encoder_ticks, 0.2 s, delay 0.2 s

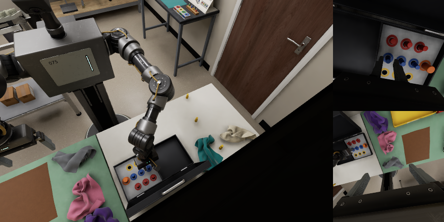R joints 143 8 -132 79 -73 57 148, 547 -175 1303, 0 0 -100, 0 -100 0, 110. L joints 90 14 -110 71 -67 -1 151, 633 162 906, 14 1 -99, 6 -100 0, 28. Torso joints 789. Base. Camera 880 98 1835, -47 28 -84, 45 89 5
3678,2142,542,2943,1214,2698,3735,110,3067,2210,802,2852,1281,2038,3764,28,789,0,0,2048

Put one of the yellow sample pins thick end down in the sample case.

3676,2142,544,2944,1215,2696,3739,110,3126,2295,818,2954,1247,2034,3798,28,790,0,0,2048
